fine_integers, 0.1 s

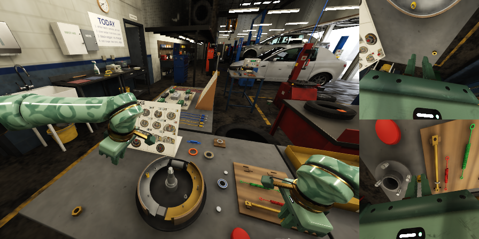R 384 -245 950, 0 -2 -100, 100 1 0, 11. L 381 299 1070, 0 37 -93, -100 1 0, 18. Base. Head 14 31. Camera 155 23 1394, 83 21 -51, 25 -97 0
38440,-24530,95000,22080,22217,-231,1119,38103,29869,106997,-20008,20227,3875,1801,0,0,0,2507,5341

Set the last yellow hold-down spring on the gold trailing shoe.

39172,-18376,96457,22202,22144,-50,635,38075,29861,106982,-20015,20230,3867,1800,-6,2,-1,2507,5340
